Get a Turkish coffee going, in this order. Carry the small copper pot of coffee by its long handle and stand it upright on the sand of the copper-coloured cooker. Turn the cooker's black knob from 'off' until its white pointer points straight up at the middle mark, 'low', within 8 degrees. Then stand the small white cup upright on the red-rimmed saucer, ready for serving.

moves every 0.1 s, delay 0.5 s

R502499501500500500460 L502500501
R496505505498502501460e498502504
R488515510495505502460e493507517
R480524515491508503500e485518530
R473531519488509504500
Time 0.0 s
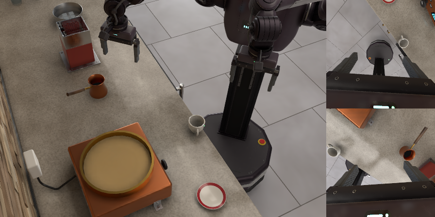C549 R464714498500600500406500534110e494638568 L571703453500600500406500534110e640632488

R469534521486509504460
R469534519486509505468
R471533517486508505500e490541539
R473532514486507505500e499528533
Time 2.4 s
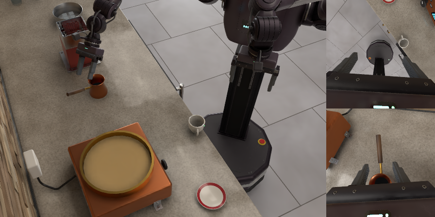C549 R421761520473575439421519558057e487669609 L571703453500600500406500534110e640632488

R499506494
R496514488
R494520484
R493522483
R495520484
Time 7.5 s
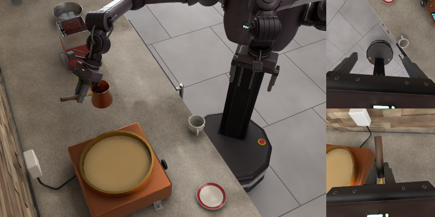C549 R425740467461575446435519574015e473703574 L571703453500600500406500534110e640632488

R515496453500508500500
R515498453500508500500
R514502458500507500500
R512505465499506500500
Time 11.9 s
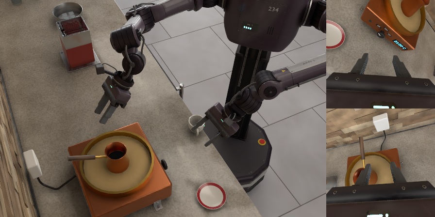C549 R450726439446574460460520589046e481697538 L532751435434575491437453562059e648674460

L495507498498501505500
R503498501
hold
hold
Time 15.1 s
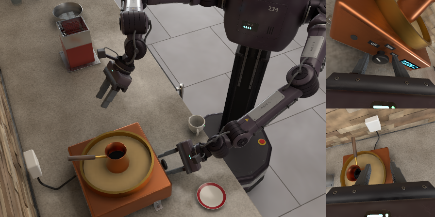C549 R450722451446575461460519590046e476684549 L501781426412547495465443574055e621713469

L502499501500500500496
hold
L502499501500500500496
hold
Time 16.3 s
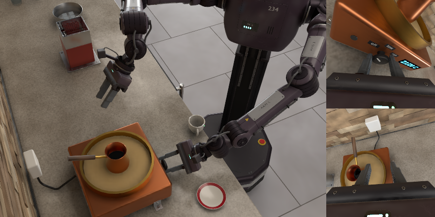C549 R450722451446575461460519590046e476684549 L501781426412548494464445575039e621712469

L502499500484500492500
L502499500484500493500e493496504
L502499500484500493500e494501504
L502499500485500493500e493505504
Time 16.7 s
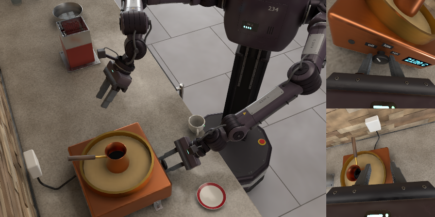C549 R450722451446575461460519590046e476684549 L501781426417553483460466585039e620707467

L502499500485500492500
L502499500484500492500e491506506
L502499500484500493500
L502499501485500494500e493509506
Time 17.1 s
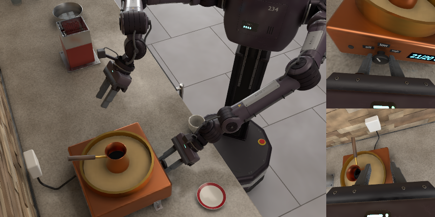C549 R450722451446575461460519590046e476684549 L501781426424557469458492590039e618702468

L502499501487500494500
L502499501491500495500e492506506
L502499501494500497500
L502499501497500499500
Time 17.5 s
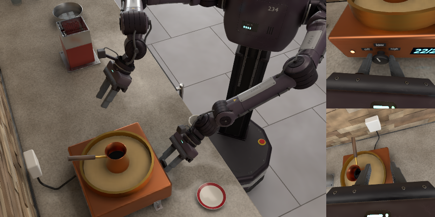C549 R450722451446575461460519590046e476684549 L501781425430556455458519589039e616703469

hold
hold
hold
L502499501500500500520
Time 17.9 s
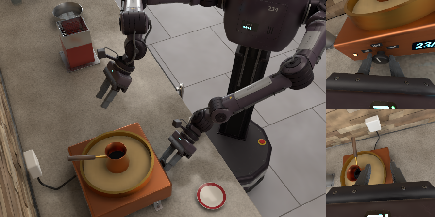C549 R450722451446575461460519590046e476684549 L501781425435553445461540583039e613704471

hold
hold
hold
hold
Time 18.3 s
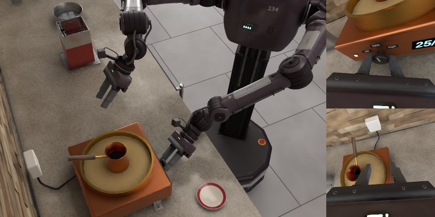C549 R450722451446575461460519590046e476684549 L501781425436552443462542582039e613704471

L501498501
L502498502
L506494505
L512490510
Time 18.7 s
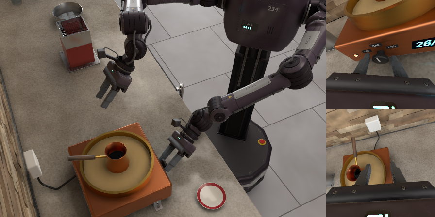C549 R450722451446575461460519590046e476684549 L502781425436552443462542582058e613704471

L518484517501499501500
L523478523502497501535
L525471530503494502500
L526468537505490504500e520492490
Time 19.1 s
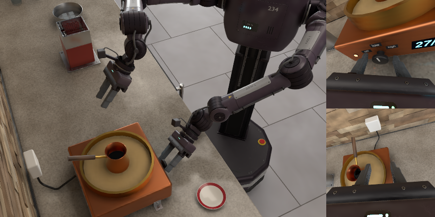C549 R450722451446575461460519590046e476684549 L502781425436552443462542582059e613704471

L527469542508487506500e518504494
L528473547509485506500e514521497
L530482549510484506500e508540504
L531491550510483507500e502560514
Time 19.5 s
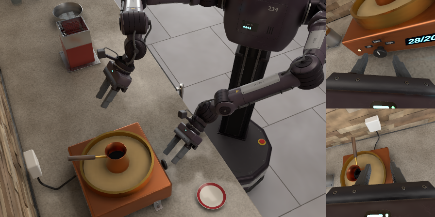C549 R450722451446575461460519590046e476684549 L508774432437552443460541582059e621699465

L529502546509484507500e499570525
L525510542508485506500e496574537
L524516540507486505500e503569543
L525523540507486505500e511553538
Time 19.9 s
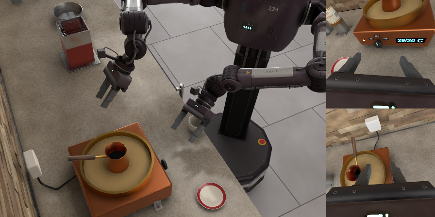C549 R450722451446575461460519590046e476684549 L520761450443554438443528577094e630701462

L523525536506488505500e510531525
L516519526504492504500e505515513
L509512515503495502500e502506506
Le500501502
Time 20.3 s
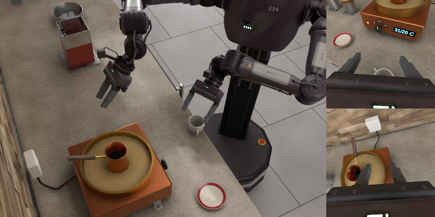C549 R450722451446575461460519590046e476684549 L532761469452558434424512565094e631729472

hold
hold
hold
hold
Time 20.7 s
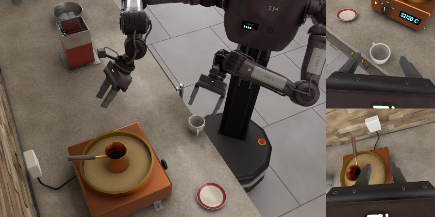C549 R450722451446575461460519590046e476684549 L541770484459561432414501552094e636746484

hold
L502499502
hold
hold
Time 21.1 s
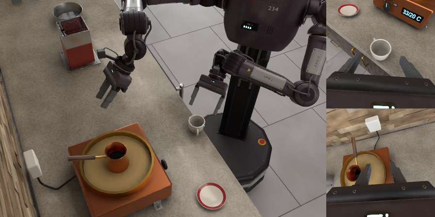C549 R450722451446575461460519590046e476684549 L541772485461562432413500550094e636746485

hold
L497505494
L493511487
L490515481
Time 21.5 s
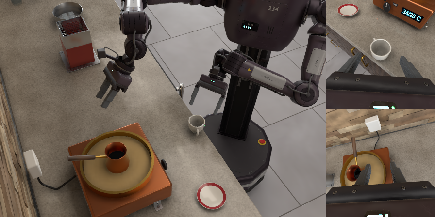C549 R450722451446575461460519590046e476684549 L541772485461562432413500550094e636747485

L489517480
L491516481
L493513484
L495509489
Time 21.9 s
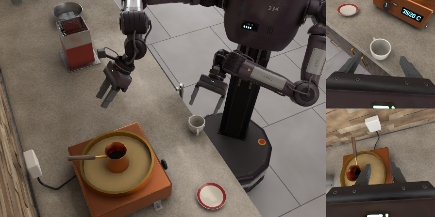C549 R450722451446575461460519590046e476684549 L541773484461562432413500550094e636745484

L497505494
L499502498
L501500500
hold
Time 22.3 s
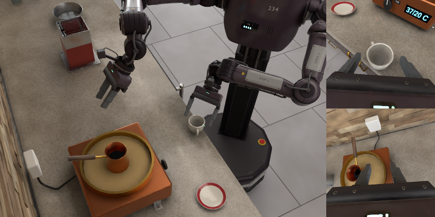C549 R450722451446575461460519590046e476684549 L536780476461561431413500550094e631734475

L502499500500500500497
hold
hold
hold
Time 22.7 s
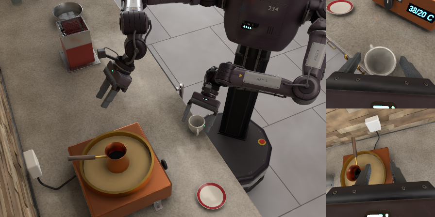C549 R450722451446575461460519590046e476684549 L534783472461561432413500550094e628728473

hold
L501499501500500500497
hold
L501499501500500500497
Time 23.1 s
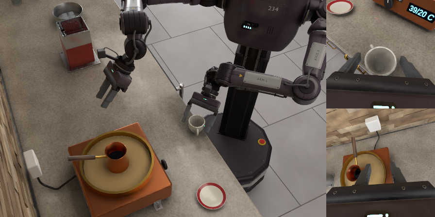C549 R450722451446575461460519590046e476684549 L534783472461562432413500550094e629728473

hold
L502499501500500500497
hold
L501499501500500500497
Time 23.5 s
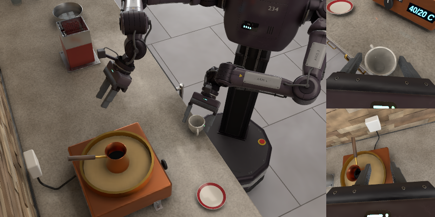C549 R450722451446575461460519590046e476684549 L534783472461562432413500550088e629729473

L501499501
L501499501500500501497
hold
L502499500500500500497
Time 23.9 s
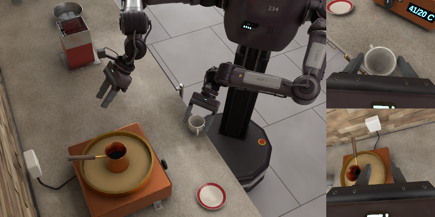C549 R450722451446575461460519590046e476684549 L534783472461562432413500550082e629729473

hold
L501499501500500500497
L501499501
L501499501500500500497
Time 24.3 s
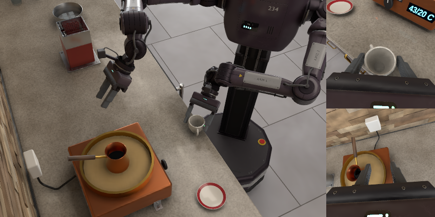C549 R450722451446575461460519590046e476684549 L534783472461562432413500550076e629729473

hold
L502499501499500500497
hold
L501499501500500500497
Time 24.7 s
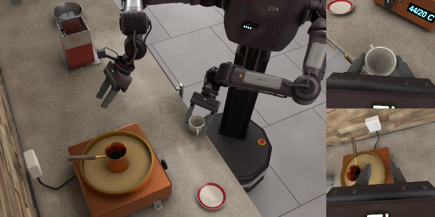C549 R450722451446575461460519590046e476684549 L534783472461562432413500550070e629729473

hold
L501499501500500500497
hold
hold
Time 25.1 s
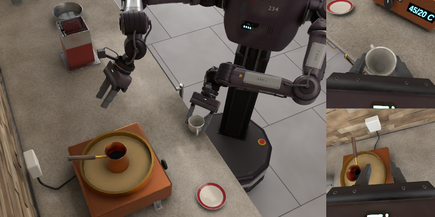C549 R450722451446575461460519590046e476684549 L534783472461562432413500550064e629729473

L502498501
L502492500
L501486500
L501482501e499505503
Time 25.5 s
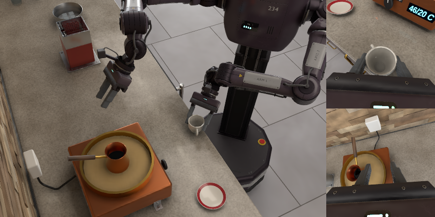C549 R450722451446575461460519590046e476684549 L534783472461562432413500550063e629729473

L501481501e499507504
L501484501
L502490500
L502494501
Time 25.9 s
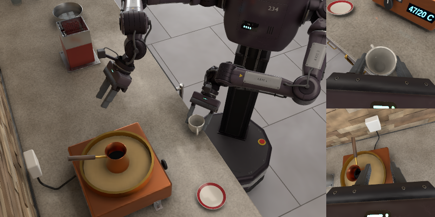C549 R450722451446575461460519590046e476684549 L534782472461562432413500550063e629729473

hold
hold
L501499501
L501499499
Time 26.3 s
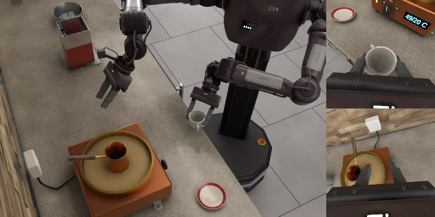C549 R450722451446575461460519590046e476684549 L534775472461562432413500550063e630733475

L503497489
L505495476
L506495464
L506495456e510461475
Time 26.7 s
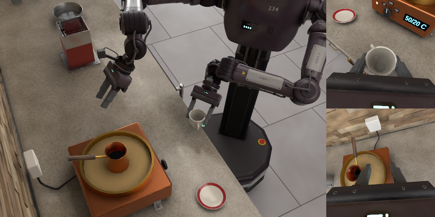C549 R450722451446575461460519590046e476684549 L534774472461562432413500550063e630735476

L507495452
L507496451
L508498452
L508498451e511474490
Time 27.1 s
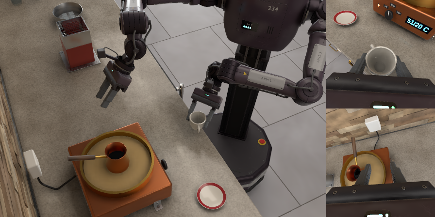C549 R450722451446575461460519590046e476684549 L534773467461562431413500550063e632731473

L508498451e509477492
L507498451e507482494
L508499451e505489497
L507499452e502493498
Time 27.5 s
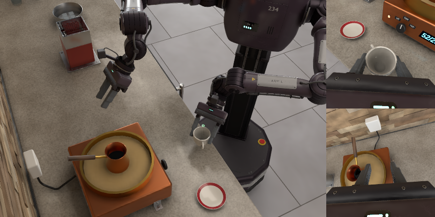C549 R450722451446575461460519590046e476684549 L537772446461562432413500550063e638716464

L507501454e499495499
L507503459e496498500
L506506469e494502501
L505509480e493505502
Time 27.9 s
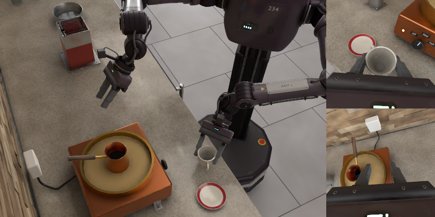C549 R450722451446575461460519590046e476684549 L539772424461562432413500550063e642706460

L503509490
L502507498
L501504502
L501501501500500501500
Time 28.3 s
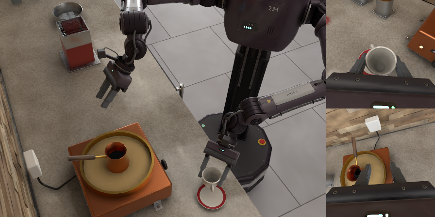C549 R450722451446575461460519590046e476684549 L541773403461562432413500550063e643704460

hold
L503499501
hold
L502499501
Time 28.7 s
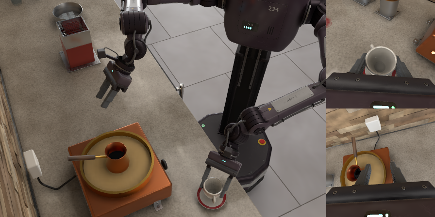C549 R450722451446575461460519590046e476684550 L542777397461562432413500550063e641705460

L501503501
L501507501
L502508502
L502508501
